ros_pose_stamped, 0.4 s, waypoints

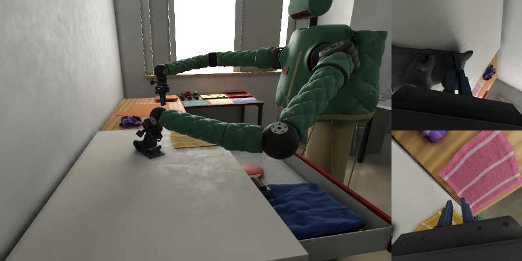R 830 -363 965, 0 0 -100, -46 -89 0, 20. L 926 77 875, 36 -59 -72, 37 -62 70, 8. Base. Camera 841 1187 1285, -14 -94 -32, -99 15 -2
right_pose: {position: {x: 0.8302, y: -0.3631, z: 0.9647}, orientation: {x: 0.971, y: -0.238, z: -0.002, w: 0.001}}
right_gripper: {position: 0.0199}
left_pose: {position: {x: 0.9261, y: 0.0766, z: 0.8751}, orientation: {x: 0.893, y: 0.249, z: 0.101, w: 0.361}}
left_gripper: {position: 0.0081}
base: {forward: 0.0000, left: 0.0000, turn_left: 0.000}

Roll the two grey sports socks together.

right_pose: {position: {x: 0.8305, y: -0.3630, z: 0.9645}, orientation: {x: 0.971, y: -0.238, z: -0.002, w: 0.002}}
left_pose: {position: {x: 0.9184, y: 0.0950, z: 0.8576}, orientation: {x: 0.849, y: 0.284, z: 0.142, w: 0.422}}
left_gripper: {position: 0.0030}
